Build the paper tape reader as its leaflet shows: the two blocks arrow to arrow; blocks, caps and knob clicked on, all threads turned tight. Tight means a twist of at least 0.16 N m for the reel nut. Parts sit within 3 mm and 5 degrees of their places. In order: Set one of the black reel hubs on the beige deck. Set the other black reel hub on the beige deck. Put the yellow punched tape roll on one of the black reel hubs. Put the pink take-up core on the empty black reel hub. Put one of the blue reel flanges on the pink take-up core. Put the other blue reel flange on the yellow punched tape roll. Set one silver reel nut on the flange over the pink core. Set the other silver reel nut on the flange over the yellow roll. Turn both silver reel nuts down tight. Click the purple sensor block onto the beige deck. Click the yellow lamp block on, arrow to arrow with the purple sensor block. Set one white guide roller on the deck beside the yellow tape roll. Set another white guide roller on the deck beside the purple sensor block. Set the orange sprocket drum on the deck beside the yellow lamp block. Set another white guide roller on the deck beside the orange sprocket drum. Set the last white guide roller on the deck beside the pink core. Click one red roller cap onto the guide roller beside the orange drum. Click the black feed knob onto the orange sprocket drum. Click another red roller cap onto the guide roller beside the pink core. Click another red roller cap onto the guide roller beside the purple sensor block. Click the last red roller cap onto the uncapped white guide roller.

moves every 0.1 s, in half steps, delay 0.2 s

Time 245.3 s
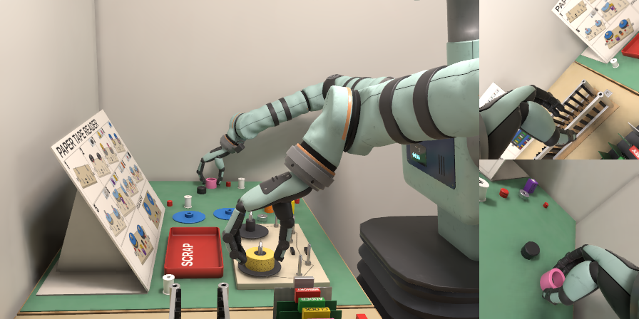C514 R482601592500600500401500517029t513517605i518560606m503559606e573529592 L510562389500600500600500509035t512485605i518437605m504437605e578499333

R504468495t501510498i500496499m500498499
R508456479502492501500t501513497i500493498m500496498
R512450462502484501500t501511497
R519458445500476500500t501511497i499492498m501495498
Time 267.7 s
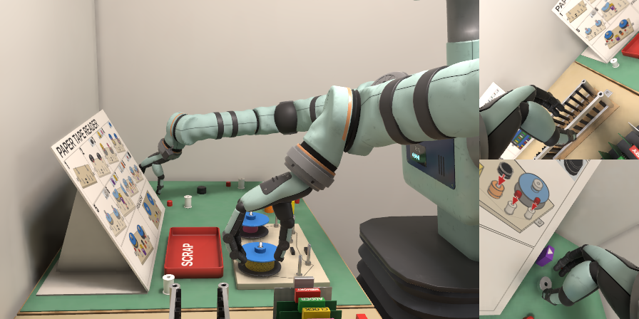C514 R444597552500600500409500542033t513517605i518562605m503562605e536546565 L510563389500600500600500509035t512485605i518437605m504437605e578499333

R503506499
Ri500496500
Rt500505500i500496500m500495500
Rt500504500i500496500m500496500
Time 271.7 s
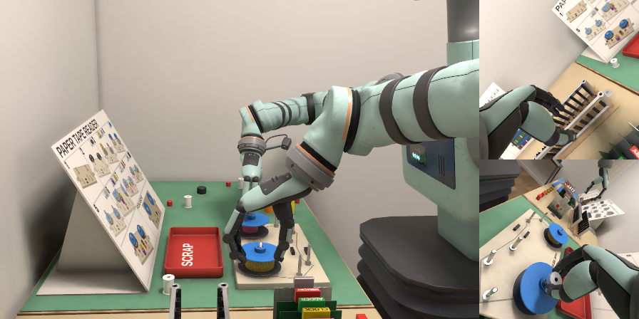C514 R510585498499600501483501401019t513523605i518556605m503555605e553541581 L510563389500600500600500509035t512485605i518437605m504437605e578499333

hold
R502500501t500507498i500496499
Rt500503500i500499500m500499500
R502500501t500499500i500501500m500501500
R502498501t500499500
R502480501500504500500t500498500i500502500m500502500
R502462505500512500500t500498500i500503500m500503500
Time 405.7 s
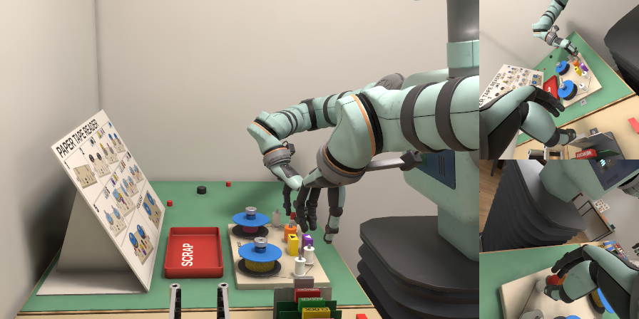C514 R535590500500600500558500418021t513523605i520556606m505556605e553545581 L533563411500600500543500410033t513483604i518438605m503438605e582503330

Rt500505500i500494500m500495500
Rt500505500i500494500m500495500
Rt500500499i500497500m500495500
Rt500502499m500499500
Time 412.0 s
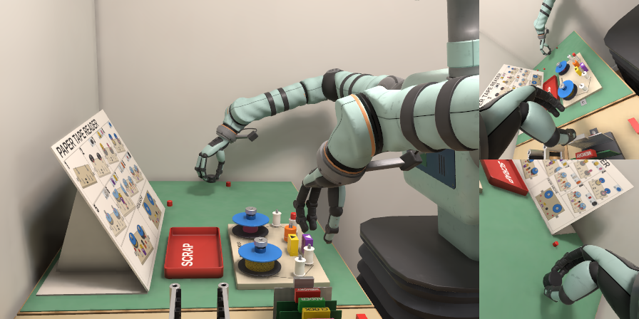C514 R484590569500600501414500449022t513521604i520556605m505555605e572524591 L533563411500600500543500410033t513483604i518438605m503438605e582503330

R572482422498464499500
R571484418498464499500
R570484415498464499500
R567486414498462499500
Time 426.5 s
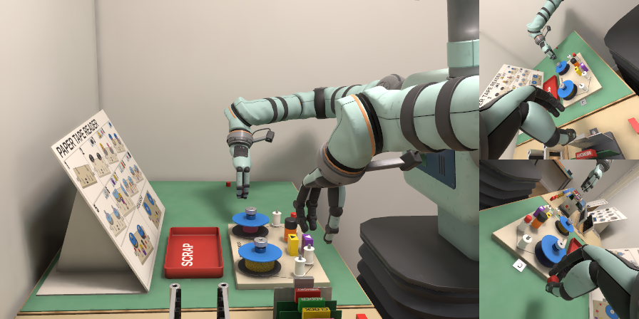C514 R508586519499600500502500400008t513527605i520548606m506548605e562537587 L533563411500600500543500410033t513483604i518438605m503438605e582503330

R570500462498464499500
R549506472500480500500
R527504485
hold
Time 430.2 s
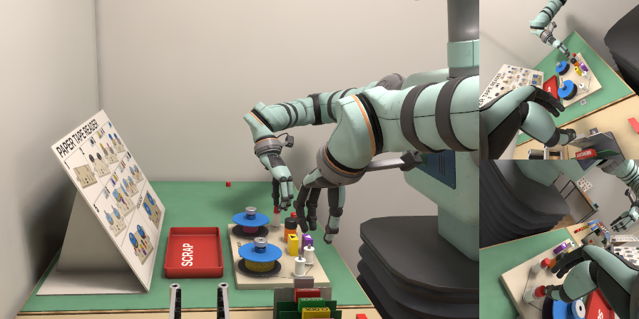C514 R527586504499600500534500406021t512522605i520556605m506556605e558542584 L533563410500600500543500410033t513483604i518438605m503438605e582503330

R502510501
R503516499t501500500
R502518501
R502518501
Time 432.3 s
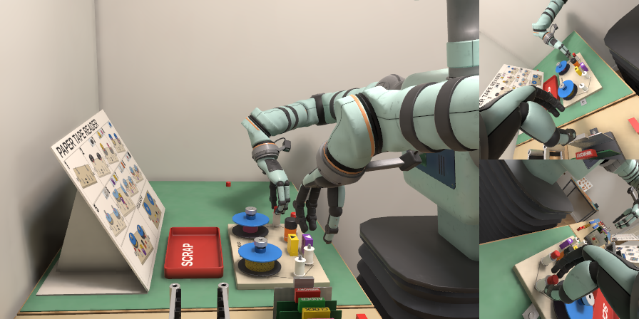C514 R526590509500600500534500406021t513523604i520556605m506556605e561542586 L533563411500600500543500410033t513483604i518438605m503438605e582503330

hold
Rt500504500i500494500m500495500
R503498499t500504500i500494500m500494500
Rt500504500i500499500m500494500
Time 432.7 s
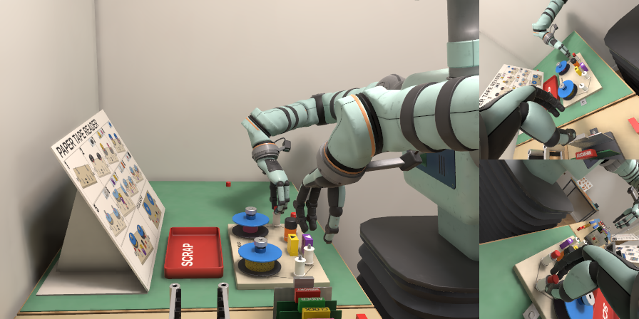C514 R526590509500600500534500406013t513526604i520551606m506553605e561542586 L533563411500600500543500410033t513483604i518438605m503438605e582503330

Rt500499500
Rt500502499i500496499m500499499
Rt500507498i499494498m499497498
Rt500509497i499494498
Rt500507498
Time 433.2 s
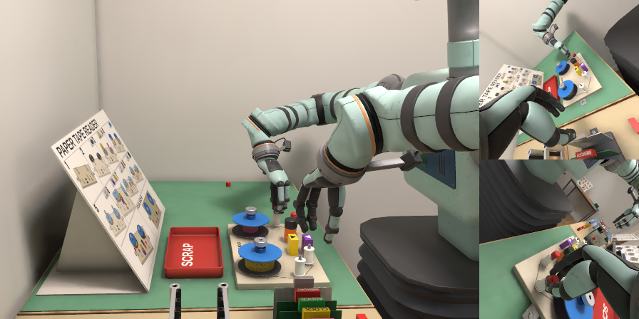C514 R526590509500600500534500406010t513526604i520549606m506549606e561542586 L533563410500600500543500410033t513483604i518438605m503438605e582503330

R502496501t501507498m500497498
R500492500
hold
R502494501t500507498
Rt500508497i499494498m500496498
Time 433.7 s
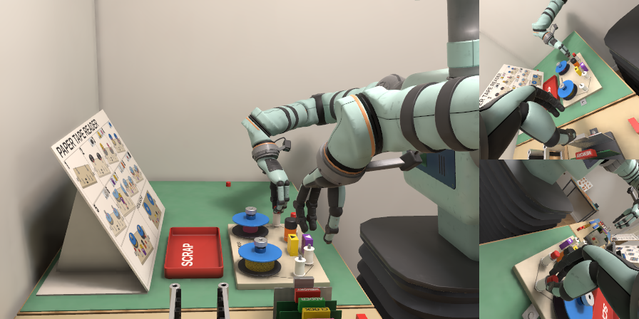C514 R526590509500600500534500406008t513528604i520549606m505549605e561542586 L533563411500600500543500410033t513483604i518438605m503438605e582503330

Rt500509497i499493498m500495498
Rt501510497
Rt500505499i499496499m500497499
R502496501t500499500i499500500m499500500
R502498501i500501500m500501500
Rt500498500i500502500m500502500
R499486502500502500500t500498500i500502500m500503500
R498468506500506500500t500497500i500503500m500503500
R486464520500518500500t500495500i500507499m500506500
R467472541500534500500t500497500
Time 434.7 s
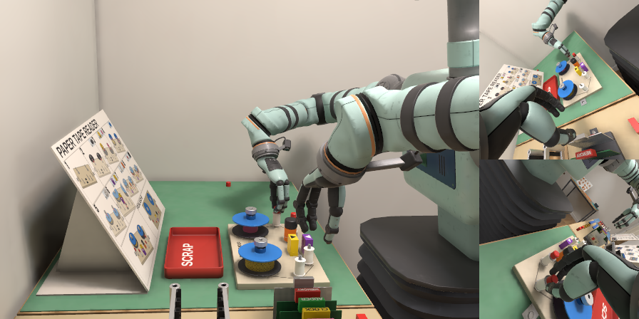C514 R525589509500600500534500406013t513526604i521551606m505551606e561541586 L533563411500600500543500410033t513483604i518438605m503438605e582503330

R460484555500546500500t500498500i500504499
R458490559500556500500
R454494560500564500500
R448496564502566501500
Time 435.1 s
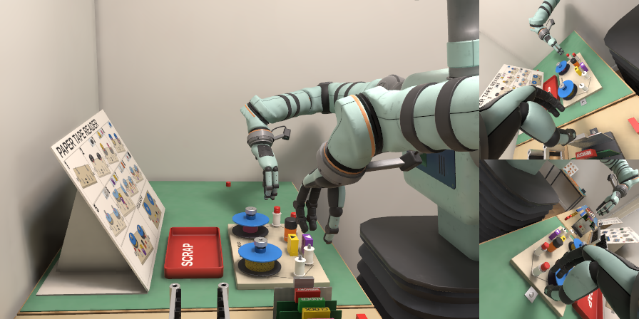C514 R519583517500600500511500401022t513522604i520557605m505557606e567533589 L533563411500600500543500410033t513483604i518438605m503438605e582503330

R447498572502566501500
R447498578501564503500
R452500582501564503500
R457502586500566500500
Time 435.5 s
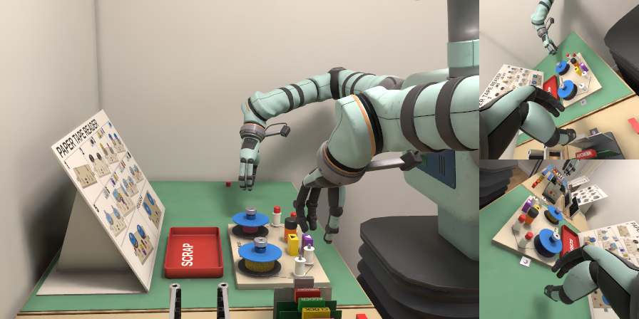C514 R508583532500600500462500408022t513522604i520557605m505557606e574522592 L533563411500600500543500410033t513483604i518438605m503438605e582503330

R464504589500566500500
R473506588502566501500
R480508587502566501500
R486510589502566501500
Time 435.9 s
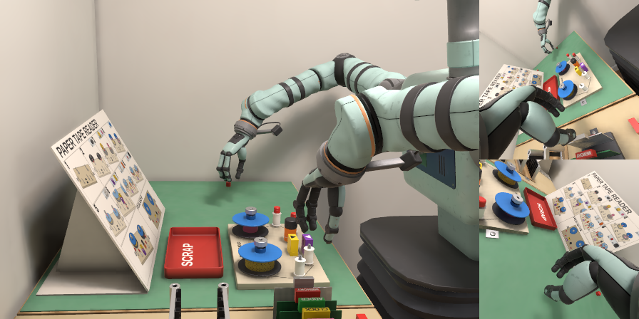C514 R498584551500600500422500437022t513522604i520557605m505557606e578512591 L533563411500600500543500410033t513483604i518438605m503438605e582503330

R493510593502566501500
R498512596502566501500
R502514597502566501500
R504514598502566501500
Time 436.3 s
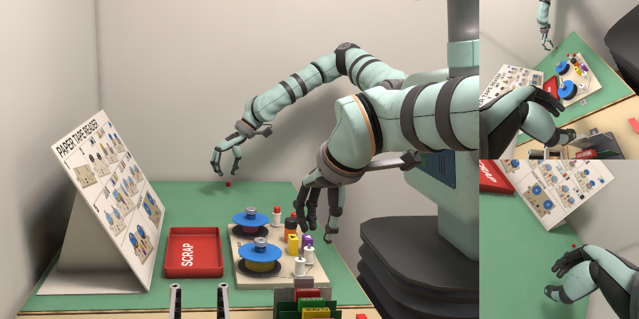C514 R494586571500600500401500483022t513522604i520557605m505557606e579506590 L533563411500600500543500410033t513483604i518438605m503438605e582503330

R504512585502558501500
R505510566502544501500
R504506540502528501500
R504500517
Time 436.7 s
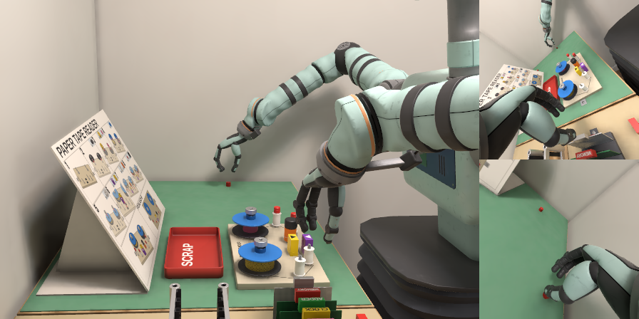C514 R494590591500600500405500530022t513522604i520557605m505557606e579506590 L533563411500600500543500410033t513483604i518438605m503438605e582503330

R503498503
hold
hold
hold
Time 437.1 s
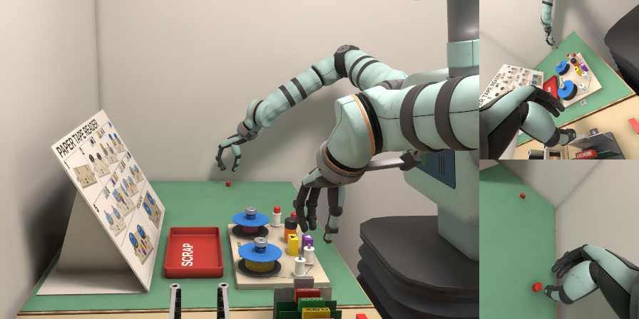C514 R495591597500600500409500541022t513522604i520557605m505557606e579508591 L533563411500600500543500410033t513483604i518438605m503438605e582503330

hold
R503496497
R503496497500502500500
hold
R503496499500500500500
hold
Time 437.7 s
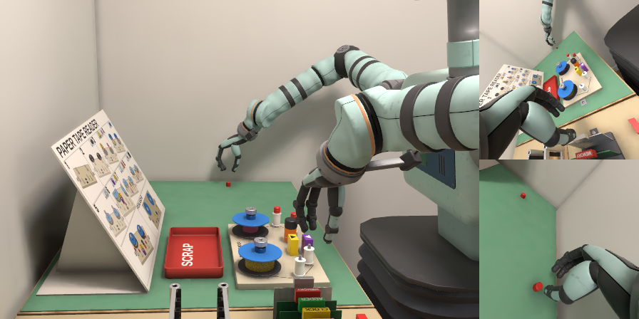C514 R495591597500600501409500542022t513522604i520557605m505557606e579508591 L533563411500600500543500410033t513483604i518438605m503438605e582503330

R503498499
R503510499
R504522500
R504536500
R504544500
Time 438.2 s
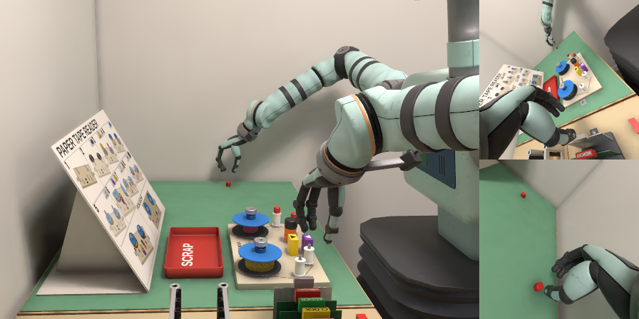C514 R495592596500600501409500542022t513522604i520557605m505557606e579509591 L533563411500600500543500410033t513483604i518438605m503438605e582503330

R503534499
R503520499t500502500i500498500m500496499
R503508497t500504500i500496500m500494499
hold
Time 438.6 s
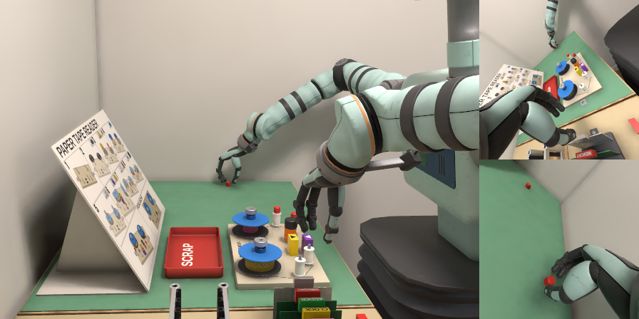C514 R495601597500600500409500542022t513522604i520557605m505557606e579518593 L533563411500600500543500410033t513483604i518438605m503438605e582503330

Rt500504500i500496500m500495500
Rt500503500i500496500m500496500
Rt500503500i500496500m500496500
Rt500501500i500496500m500498500
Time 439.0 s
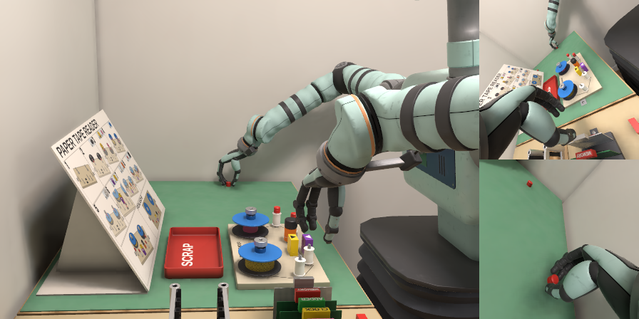C514 R495603596500600501409500542014t513526604i520553605m505551605e580520593 L533563411500600500543500410033t513483604i518438605m503438605e582503330

Rt500498500i500496500m500501500
Ri499495500
Rt500504499i499500499m500498499
Rt500509498i499500499m500496499
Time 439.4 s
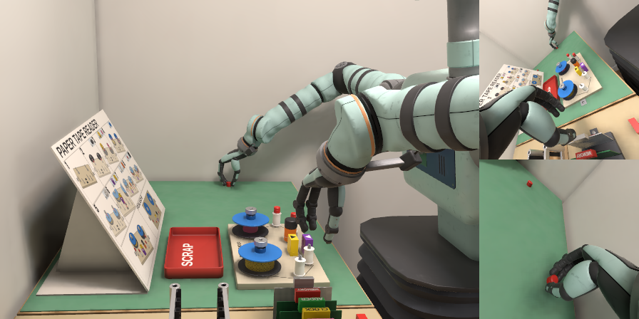C514 R495602596500600501409500542011t513526604i521549605m506549605e579520593 L533563411500600500543500410033t513483604i518438605m503438605e582503330

Rt500507499m500497500
R502494501t500505499
R502482501t500503499m500498499
R501468496498498499500t500504499m499497498
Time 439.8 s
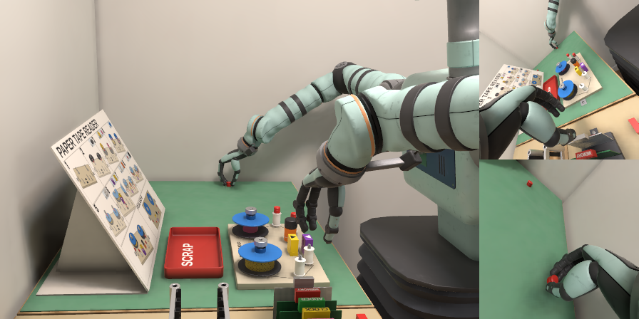C514 R495603596500600501409500542009t513528604i520550605m506549605e579520593 L533563411500600500543500410033t513483604i518438605m503438605e582503330

R504456478498490499500
R507450458500482500500i500498500
R508452434500468500500
R509460414500456500500t500505498i500497499
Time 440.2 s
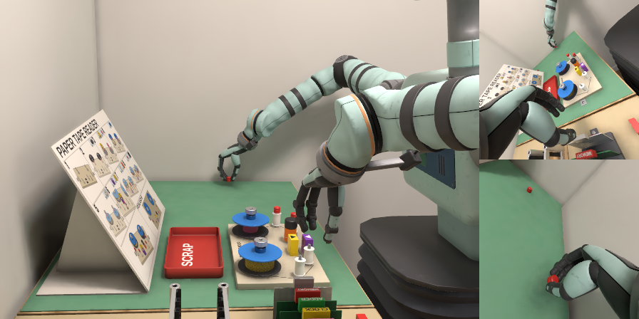C514 R495597595500600500408500539009t513527604i520550605m505549605e579513592 L533563411500600500543500410033t513483604i518438605m503438605e582503330

R509468401500452500500t500506498m500497499
R509472397497452501500
R511476397497456501500
R511480397500460500500
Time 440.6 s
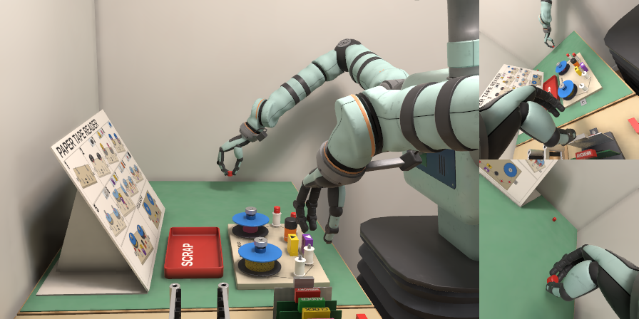C514 R496589577500600501400500510009t513528604i520549605m505549605e579503589 L533563411500600500543500410033t513483604i518438605m503438605e582503330

R512482395500460500500
R513482396498460499500
R517482397498460499500
R522484397498458499500
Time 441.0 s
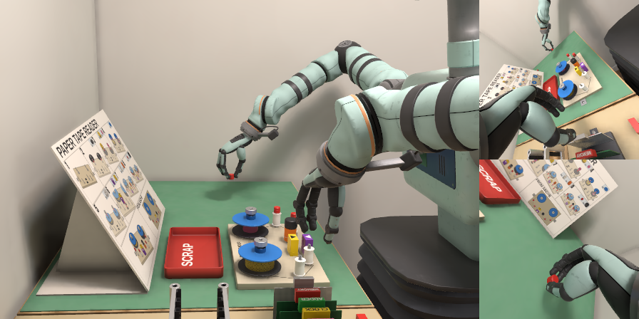C514 R498584554500600501402500478008t513528604i520549605m505549605e578506590 L533563411500600500543500410033t513483604i518438605m503438605e582503330

R527486399498460499500
R531488401498460499500
R535488402497460501500
R539490403497460501500
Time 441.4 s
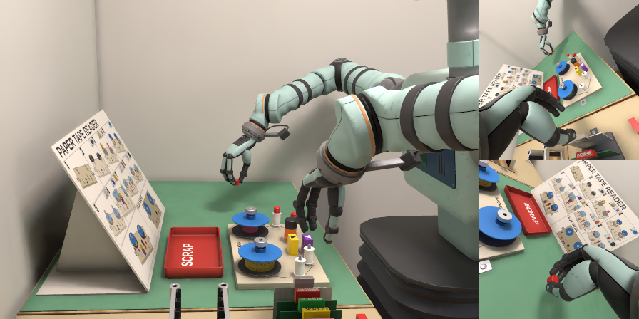C514 R502582532500600501414501449008t513528604i520549605m505549605e574519592 L533563411500600500543500410033t513483604i518438605m503438605e582503330

R543492407500460500500
R549494409500460500500
R551496410498460499500
R553498411498462499500
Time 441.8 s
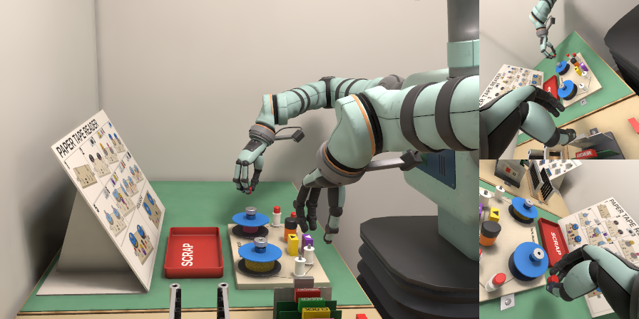C514 R510580510500600501433500425008t513528604i520549605m505549605e565531589 L533563411500600500543500410033t513483604i518438605m503438605e582503330

R557498412498462499500
R557496412498460499500
R555498412500458500500
R555502412501454498500
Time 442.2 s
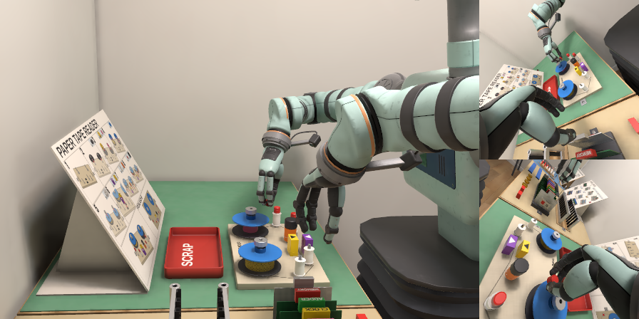C514 R521580490500600500459500409008t513528604i520549605m505549605e553542581 L533563411500600500543500410033t513483604i518438605m503438605e582503330

R553508415499454497500
R551514421498456499500
R539520442498468499500t500505499m500496498e473542436
R524524464498480499500
